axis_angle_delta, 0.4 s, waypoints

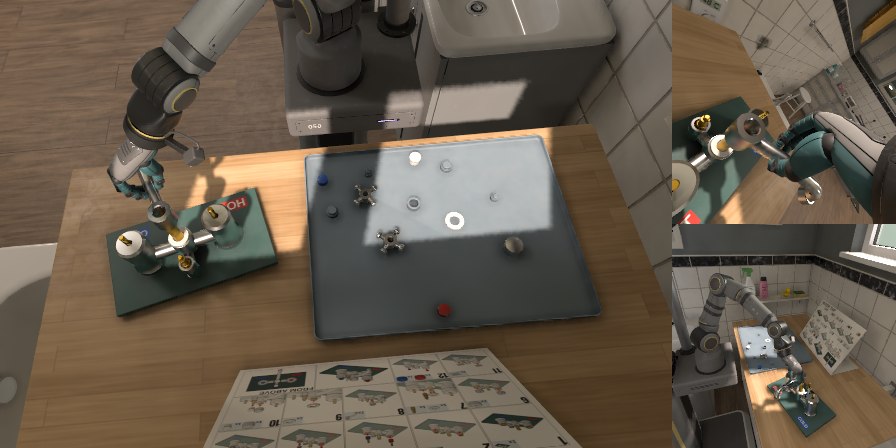R 383 -313 1002, -5 -2 -100, 37 -93 0, 13, tips 12 26 104, 20 52 105, 5 52 105. Base. Camera 747 -16 1600, -42 0 -91, 7 100 -3

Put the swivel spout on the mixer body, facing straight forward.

position: -0.2 -0.3 -1.1; rotation: 0.41 -0.89 -0.20 7.4; gripper: 0.0; thumb: 0.4 2.6 -1.1; index: -0.2 -1.5 -0.6; middle: -0.1 -1.2 -0.6
base: 0.0 0.0 0.0
